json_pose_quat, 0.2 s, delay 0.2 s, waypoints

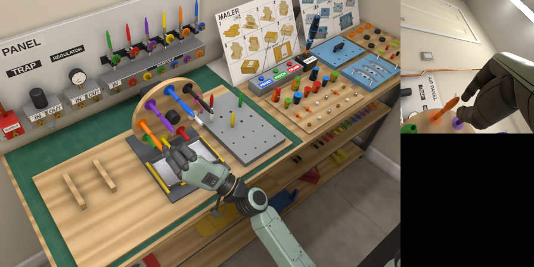R 343 -538 1008, 28 -96 3, 67 22 71, 4, tips 19 39 149, 22 70 150, 8 54 76, -14 52 67. Base. Camera 517 27 1732, -28 -61 -74, -92 39 3
{"arm": {"position": [0.343, -0.538, 1.008], "rotation": [0.695, 0.600, 0.355, -0.174], "gripper": 0.004, "thumb": [0.019, 0.039, 0.149], "index": [0.022, 0.070, 0.150], "middle": [0.008, 0.054, 0.076], "ring": [-0.014, 0.052, 0.067]}, "base": [0.000, 0.000, 0.000]}

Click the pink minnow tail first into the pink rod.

{"arm": {"position": [0.254, -0.522, 1.049], "rotation": [0.669, 0.629, 0.359, -0.168], "gripper": 0.016, "thumb": [0.019, 0.031, 0.149], "index": [0.020, 0.081, 0.150], "middle": [0.008, 0.052, 0.087], "ring": [-0.014, 0.050, 0.077]}, "base": [0.000, 0.000, 0.001]}
